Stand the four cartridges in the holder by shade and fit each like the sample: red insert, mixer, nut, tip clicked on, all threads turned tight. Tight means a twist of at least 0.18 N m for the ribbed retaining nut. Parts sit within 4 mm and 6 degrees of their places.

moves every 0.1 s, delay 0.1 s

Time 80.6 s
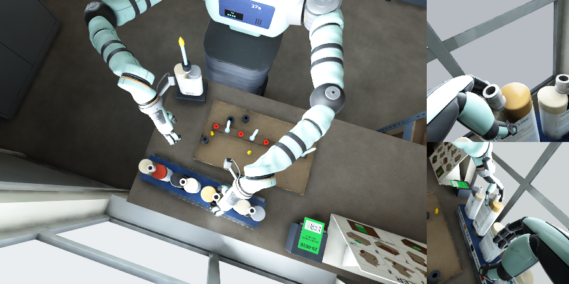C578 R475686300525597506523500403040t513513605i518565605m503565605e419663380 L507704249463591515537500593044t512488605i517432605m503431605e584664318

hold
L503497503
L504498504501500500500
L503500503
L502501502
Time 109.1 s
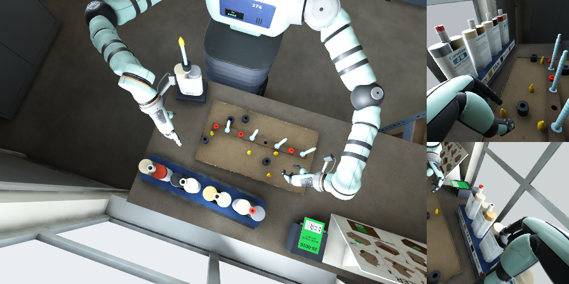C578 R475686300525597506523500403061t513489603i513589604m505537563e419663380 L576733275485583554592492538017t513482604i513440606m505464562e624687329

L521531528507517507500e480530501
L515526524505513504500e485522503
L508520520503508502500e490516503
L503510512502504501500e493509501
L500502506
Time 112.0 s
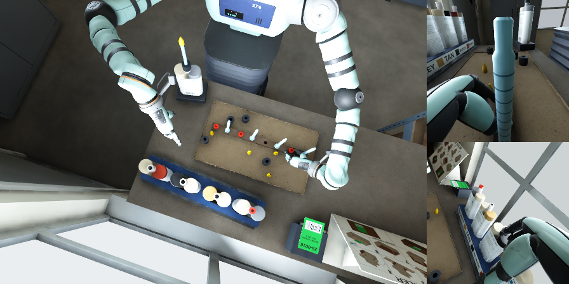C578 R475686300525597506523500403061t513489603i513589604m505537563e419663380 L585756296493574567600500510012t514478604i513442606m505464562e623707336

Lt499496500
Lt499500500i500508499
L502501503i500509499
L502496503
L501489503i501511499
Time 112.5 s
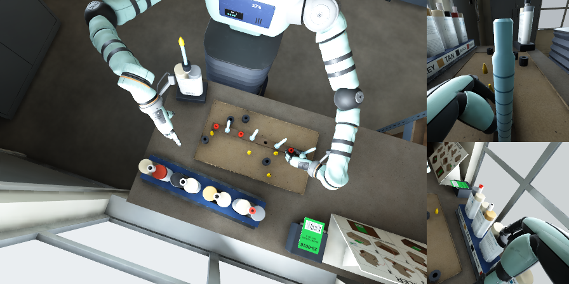C578 R475686300525597506523500403061t513489603i513589604m505537563e419663380 L585755296493574567600500510010t513477605i513446606m505464563e623707336

L497482501499499500500t500497499i501504499
L492479499500497500500t501491498i501507498m500500499
L481476494500494500500t502486496i502509496m500500497
L470472490500491500500t502486496i502511496
L463470487500487500500t501487497m500500497
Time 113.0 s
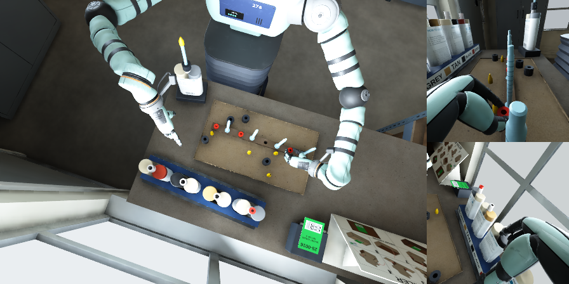C578 R475686300525597506523500403061t513489603i513589604m505537563e419663380 L579745294489575566599500516007t513476604i513449606m505464561e626705336

L459469486500483500500t501489497m500500497
L457470486500481500500i501512496
L456471486500480501500
L456471485500479501500m500500497
L456471485500478501500
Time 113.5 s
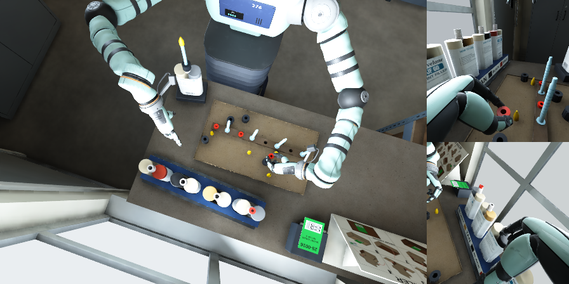C578 R475686300525597506523500403061t513489603i513589604m505537563e419663380 L556730285469574559588499547007t513476604i513449606m505463557e624702334

L455472485499476501500
L455473486499476500500m500500498
L455473486500476500500
L454474486500476501500
L453474485499476501500m500499499
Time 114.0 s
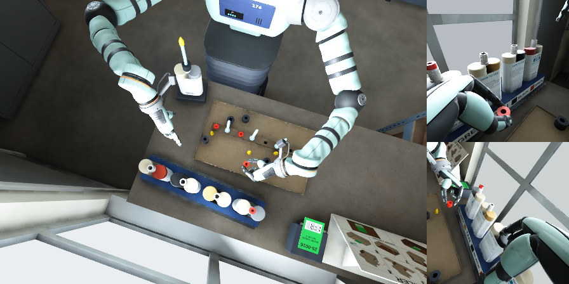C578 R475686300525597506523500403061t513489603i513589604m505537563e419663380 L531716275447574541560499580007t513476604i513449606m506463554e619698329

L454474485499477500500
L453475486499478500500
L453476485499479500500
L452477485499480500500
L452478485499482500500
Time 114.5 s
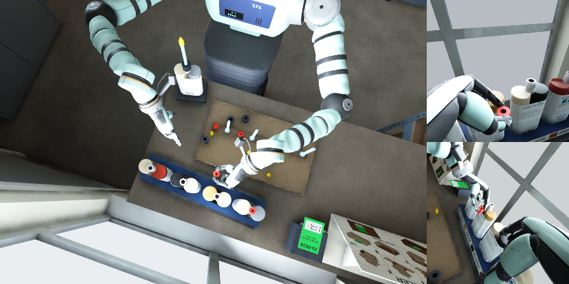C578 R475686300525597506523500403061t513489603i513589604m505537563e419663380 L502702264435574514521499598008t513476604i513449606m506462553e597687320

L455481485499485500500
L460486487499487500500
L472495492499491500500
L484503496500495500500
L494503498
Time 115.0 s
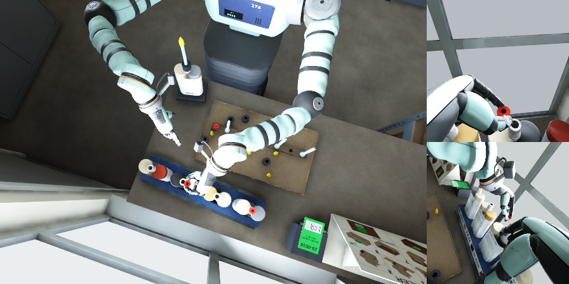C578 R475686300525597506523500403061t513489603i513589604m505537563e419663380 L483697257433574502502499600008t513476604i513449606m506462553e575681320

hold
hold
L501499501499500500500
hold
hold
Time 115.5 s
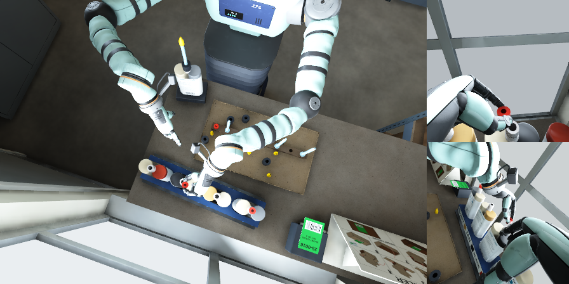C578 R475686300525597506523500403061t513489603i513589604m505537563e419663380 L483698257433574501501500600008t513476604i513449606m506462553e575681320

hold
Lt502488497
L503498501
hold
hold
hold
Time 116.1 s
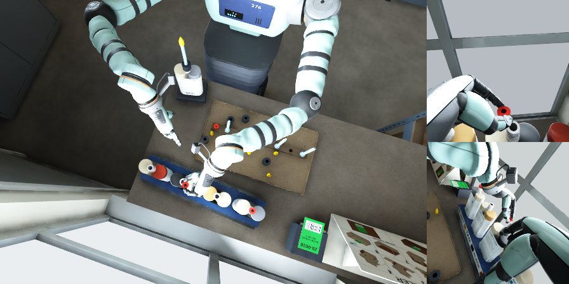C578 R475686300525597506523500403061t513489603i513589604m505537563e419663380 L483698257433574501501500600008t513476604i513449606m506462553e575681320

L498499505496500501500
L495500508492500501500
L495501508491500501500
L495501508492500501500
L498502505495500501500
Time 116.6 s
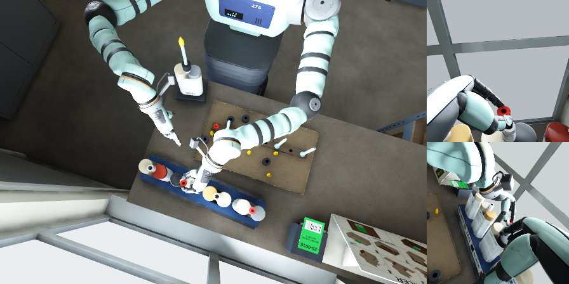C578 R475686300525597506523500403061t513489603i513589604m505537563e419663380 L481698259432573494501509600008t513476604i513449606m506462553e576684320

L500503502
hold
hold
hold
L501499502
L501500502
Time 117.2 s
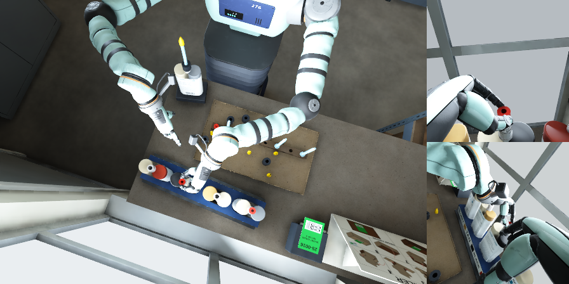C578 R475686300525597506523500403061t513489603i513589604m505537563e419663380 L480700260432573491501514599008t513476604i513449606m506462553e576686320

L501502502
L501503502
hold
hold
hold
L501501501
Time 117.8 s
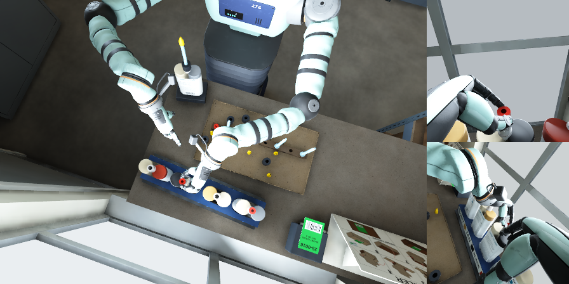C578 R475686300525597506523500403061t513489603i513589604m505537563e419663380 L480701260432573491501514599008t513476604i513449606m506462553e576687320

L501503501
L502503501
L502502501
hold
hold
